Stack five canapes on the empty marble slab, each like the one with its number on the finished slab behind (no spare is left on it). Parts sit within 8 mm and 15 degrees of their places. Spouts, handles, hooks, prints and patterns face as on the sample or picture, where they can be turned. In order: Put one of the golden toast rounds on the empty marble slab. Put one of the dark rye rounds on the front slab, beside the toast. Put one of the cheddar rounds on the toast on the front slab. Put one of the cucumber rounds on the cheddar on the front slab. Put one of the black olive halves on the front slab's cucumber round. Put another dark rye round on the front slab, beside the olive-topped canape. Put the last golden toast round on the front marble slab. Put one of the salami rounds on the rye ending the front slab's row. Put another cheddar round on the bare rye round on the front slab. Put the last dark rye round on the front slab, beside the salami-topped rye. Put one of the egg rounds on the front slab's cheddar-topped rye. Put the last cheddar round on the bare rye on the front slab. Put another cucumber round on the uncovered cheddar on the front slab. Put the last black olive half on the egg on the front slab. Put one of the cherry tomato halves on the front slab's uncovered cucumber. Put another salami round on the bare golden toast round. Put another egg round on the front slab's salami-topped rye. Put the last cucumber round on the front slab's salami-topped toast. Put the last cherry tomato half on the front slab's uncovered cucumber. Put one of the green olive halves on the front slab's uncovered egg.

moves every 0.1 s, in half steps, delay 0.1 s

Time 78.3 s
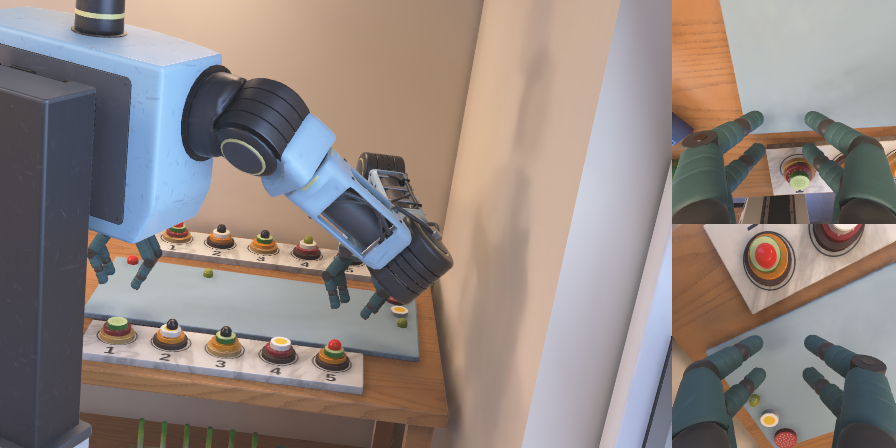C521 R534685642495600492412500548038t519473631i519527631m481527631r481473631e540633569 L435685647500600500599500487038t519527631i519473631m481473631r481527631e369606674

R597534563501524497500 L486508615500508500500
R577542549501522497500 L486510615500508500500
R547532530 L487512613502506499500
L486516611502506499500
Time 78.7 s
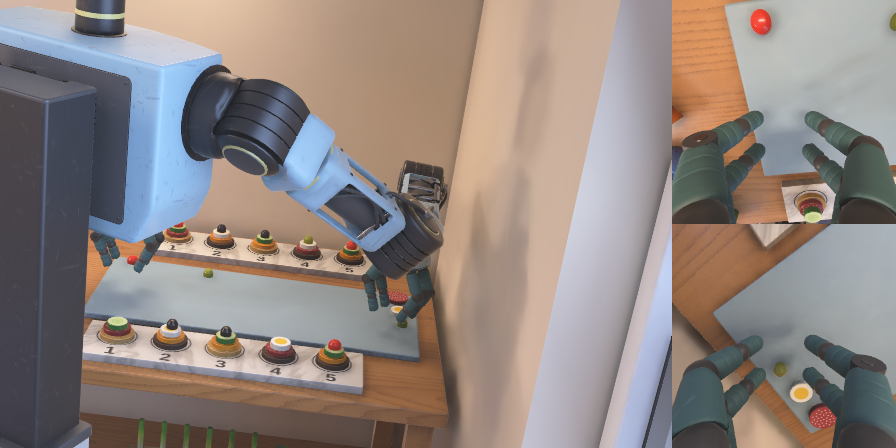C521 R551691654494600493420500560038t519473631i519527631m481527631r481473631e537630583 L433687670500600499598500482038t519527631i519473631m481473631r481527631e362602673

R505506502 L487524602502506499500e510498503
L488530587502506499500
L493524558
hold
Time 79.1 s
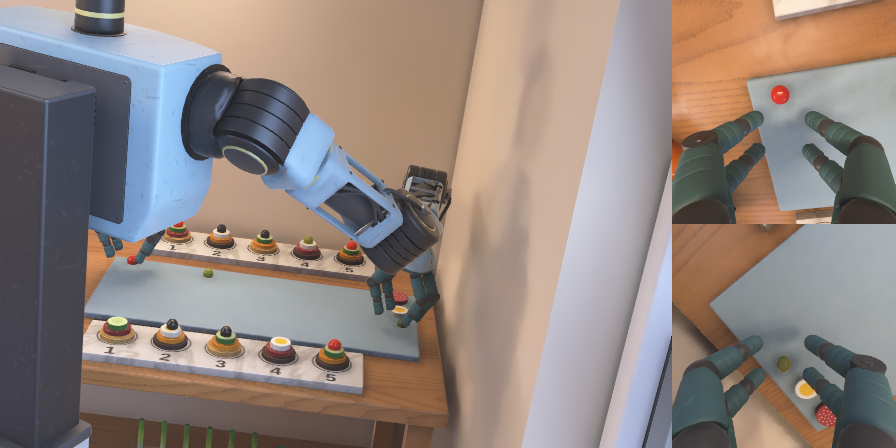C521 R551692654495600493421500561038t519473631i519527631m481527631r481473631e537629583 L431692686500600499598500479038t519527631i519473631m481473631r481527631e363602673

hold
R499498496
hold
hold
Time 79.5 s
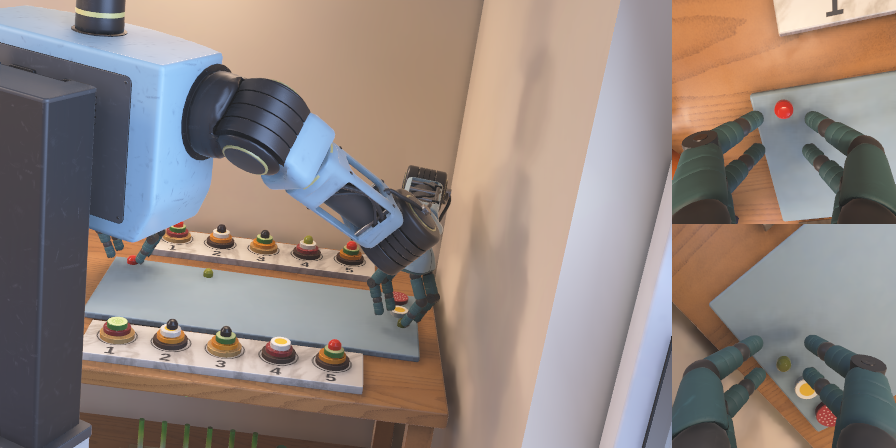C521 R551692654495600493421500561038t519473631i519527631m481527631r481473631e537629583 L431692687500600500598500479038t519527631i519473631m481473631r481527631e364602673

R499504498t500511500i500488500m500489500r500511500 L499516498t500488500i500512500m500512500r500488500
R499512498 L500530500500502500500
R499520498t500511500i500489500m500488500r500511500 L499532498t500499500i500503500m500502500r500498500
R499524496t500502499i500496499m500496499r500504499 L499520498t500498499i500505499m500505499r500495499
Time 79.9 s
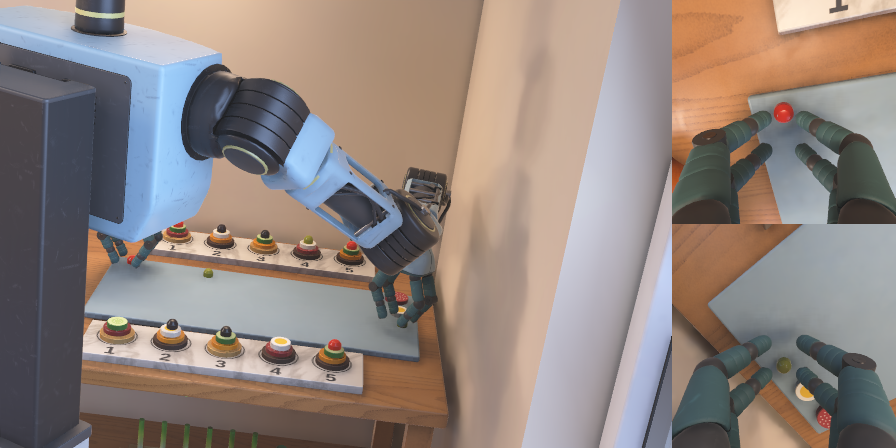C521 R551694654495600494421500561017t519484631i519517631m481517631r481483631e536630583 L431696687500600500598500478020t519518631i519482631m481481631r481518631e365604673

R499522496t500503500i500497500m500497500r500504500 Li500503499m500502499r500498499
R497514497t500502500i500496499m500497499r500503499 Lt500495499i500505499m500505499r500495499
R499508498t500502500i500497499 Lt500497500
R499504498 L499502498
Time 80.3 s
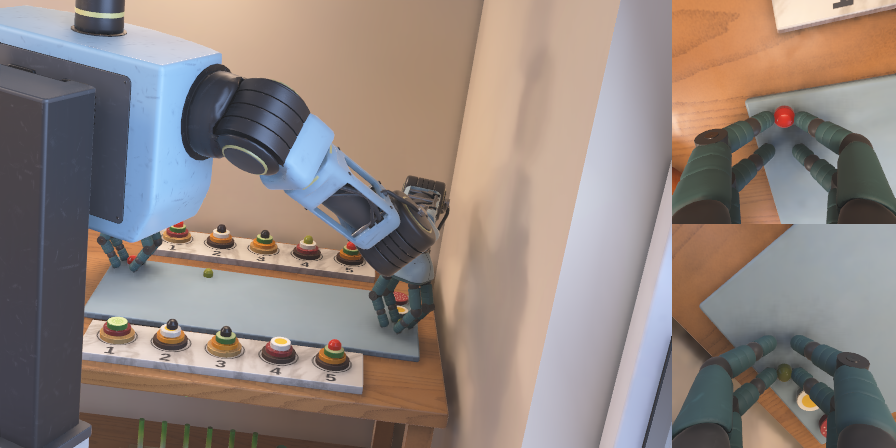C521 R551696654495600494421500561010t519486631i519513630m481515630r481485630e535630584 L431697687500600500598500478017t519516630i519484631m481484630r481515630e365605673

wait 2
R499502498500500500500
hold
R499496496 L499496496
R496488495 L500488494
R488472489500498500500 L500472483500496500500
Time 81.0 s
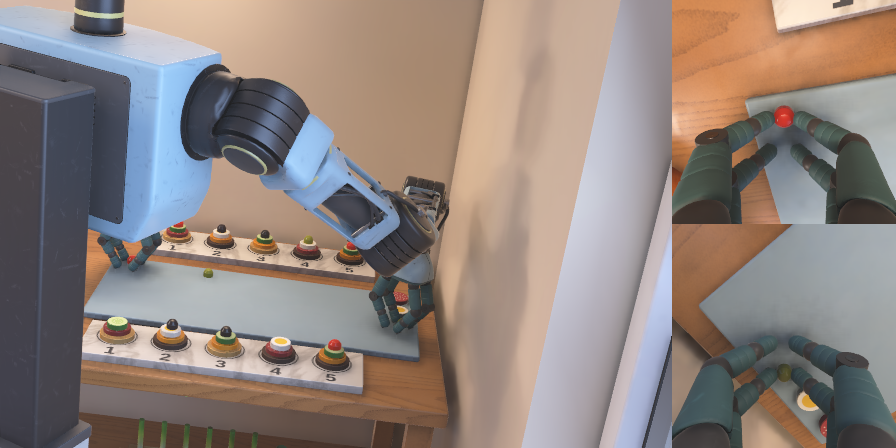C521 R551696654496600494421500561009t519486630i519512630m481515630r481485630e536630583 L431697687500600500598500478017t519516631i519484631m481485630r481515630e365604673

R476456479500496500500 L501456468500494500500i500503499m500501500r500499500
R455446463500494500500 L504448439500492500500t500498499
R436444446500492500500 L507446413500492500500
R422452434500490500500 L511452388500492500500
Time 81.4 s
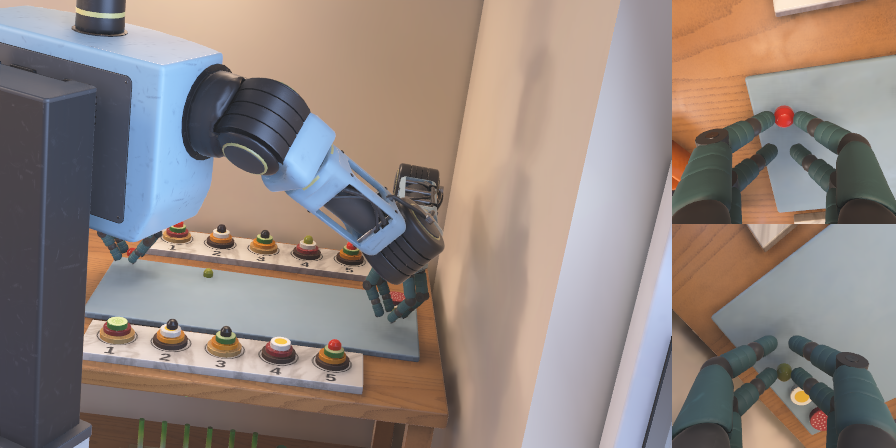C521 R545688649496600494419500558009t519486630i519512630m481515630r481485630e539631576 L432689679501600500598499482016t519516630i519484631m481486630r481514630e362602673

R415462428499490503500 L513460375500492500500
R410474426499490503500 L515472368498490501500e524504507
R410480426499490503500 L514480366498490501500e535510509
R407488425498490501500 L513488364498490501500e548516510
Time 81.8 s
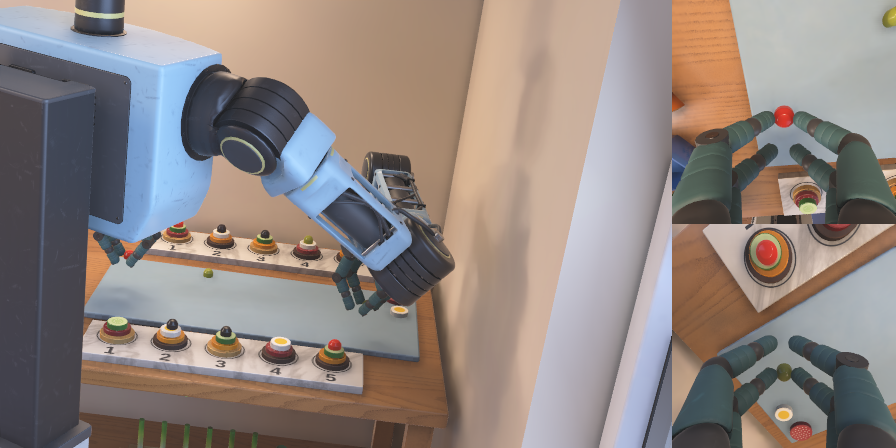C521 R532683639497600494416500554009t519486630i519512630m481515630r481485630e541633567 L434683660501600501599500487016t519516630i519484631m481486630r481514630e362602673

R407492425498490501500 L513494362498490501500
R405500423499492503500 L513500362498490501500
R407506425499492503500 L513506362500490500500
R408516426499490503500 L511516371500492500500
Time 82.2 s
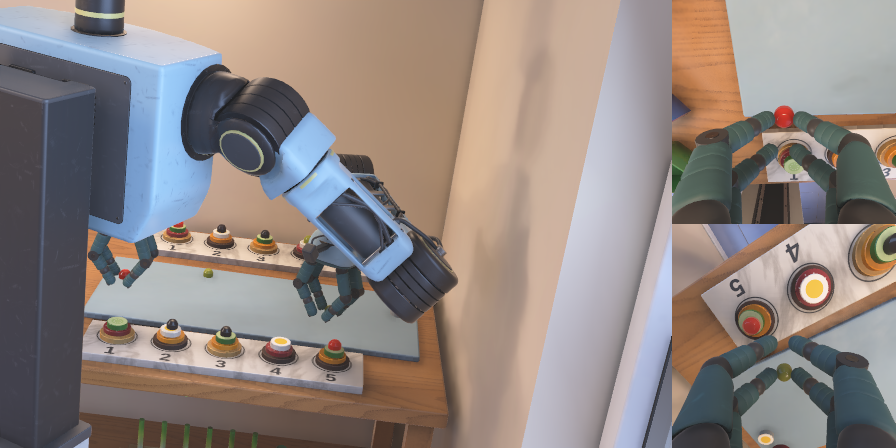C521 R516682626497600494413500549009t519486630i519512630m481515630r481485630e541634557 L436683636500600501600500493016t519516630i519484631m481486630r481514630e372606675

R413524429498490501500 L512524383499492498500
R429530443498492501500 L508530410497492499500
R447532459499492503500 L505532437497492499500
R471528478 L502526463
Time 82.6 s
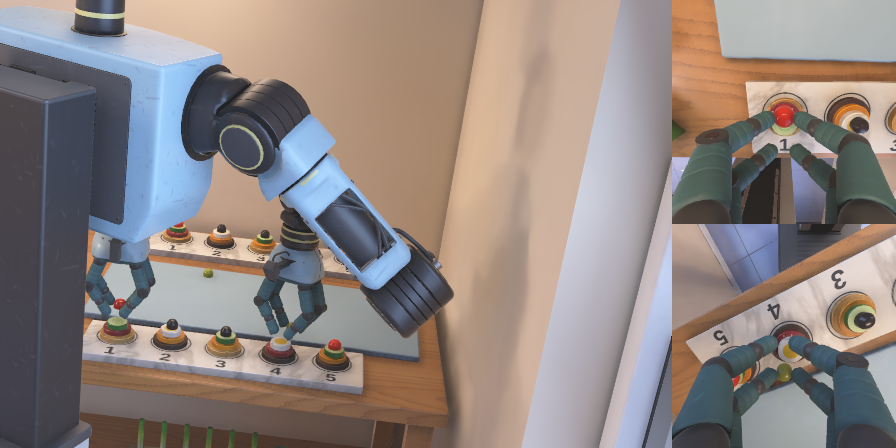C521 R503686615497600494411501545009t519486630i519512630m481515630r481485630e539636551 L438687618500600501600500497016t519516630i519484631m481486630r481514630e386616672

R486520490 L500520483
hold
hold
hold
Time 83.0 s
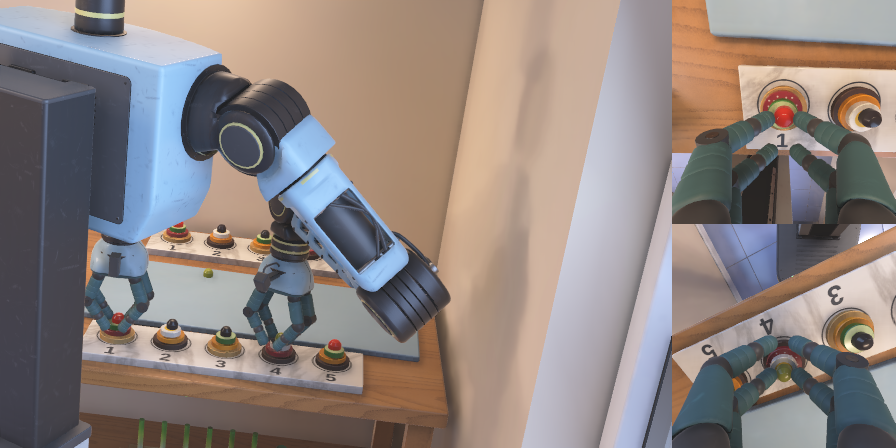C521 R500689613497600493410500543009t519486630i519512630m481515630r481485630e538637549 L439690615500600500600500499016t519516630i519484631m481486630r481514630e389620670

L497500499
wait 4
L497500499
hold
hold
Rt500498500i500502501m500499500r500501500 L497498499t500499500i500501500
R497498499t500491501i500509502m500507501r500493501 L497496499t500499500i500499500
R497490499t500484501i500518501m500515501r500485501 L497490499t500502500i500498500m500498500r500502500
R499480498t500484501i500519501m500517501r500483501 L498480501t500505500i500496500m500495500r500505500
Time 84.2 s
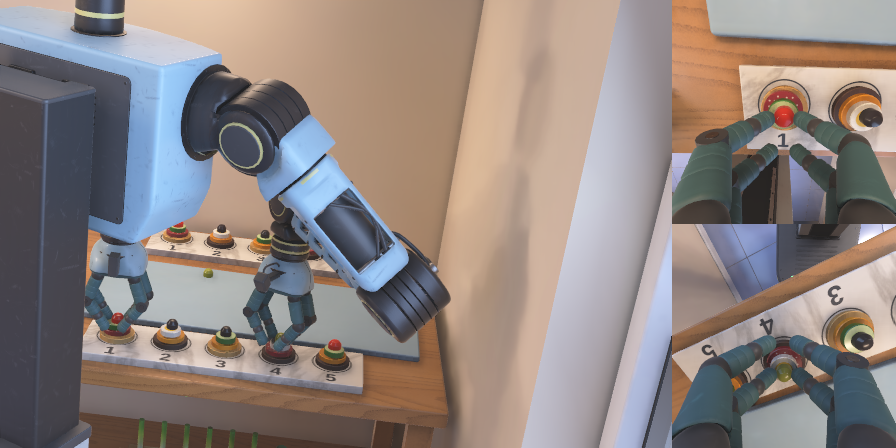C521 R500689613496600493410500543015t519483631i519514631m481516631r481484631e538637549 L438690615500600500600500499017t519516631i519483631m481486630r481514630e389620671

R501460497501500497500t500489500i500513500 L497460503t500511500i500490500m500488500r500512500
R504440499505500496500m500507500 L495442510t500514500i500486500m500483501r500517501
R518418496507500495500 L492426531i500488500
R536406494508500497500e543446495 L488418557t500506500
